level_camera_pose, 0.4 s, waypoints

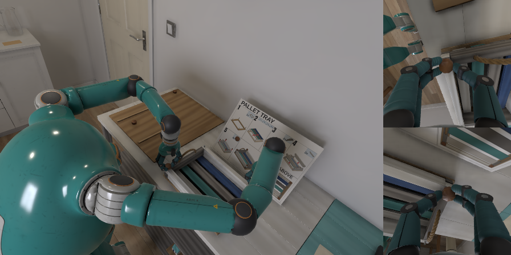R 347 778 550, 1 100 -1, 91 -1 -41, 17, tips 0 -17 145, 12 16 146, -12 19 146. L -21 778 633, 0 100 0, 90 0 44, 17, tips 0 18 145, 12 -17 146, -12 -16 147. Base. Camera 1683, 7 66 75, 99 -10 0
R587694387501600499591499459017t500500500i500500500m500500500 L495695408500600500590500544017t500500500i500500500m500500500 B500500500

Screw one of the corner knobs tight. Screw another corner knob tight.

R587695388501600499526499403002t500512495i500489496m500489496 L495695408499600500592501460002t500486494i500511496m500511496
